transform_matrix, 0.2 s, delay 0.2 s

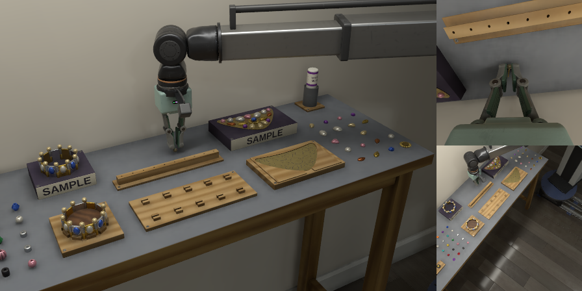R 937 -225 891, 0 0 -100, 99 10 0, 8. Base. Camera 1120 754 1447, -24 -83 -50, -96 28 0
matrix: -0.100 0.995 0.003 0.937 0.995 0.100 -0.003 -0.225 -0.003 0.003 -1.000 0.891; gripper: 0.008
base: 0.000 0.000 0.000

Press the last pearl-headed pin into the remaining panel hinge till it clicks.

matrix: -0.104 0.995 0.003 0.936 0.995 0.104 -0.001 -0.220 -0.001 0.003 -1.000 0.893; gripper: 0.021
